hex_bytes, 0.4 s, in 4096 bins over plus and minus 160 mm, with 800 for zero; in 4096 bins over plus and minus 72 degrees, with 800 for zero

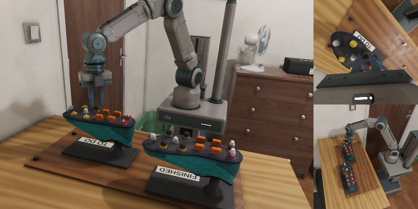R -211 312 799, 1 100 0, 86 -1 51, 24. Base. Camera 1334, 2 36 93, 100 -6 0

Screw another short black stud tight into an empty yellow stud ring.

A1E8906DE806814512C13800800800
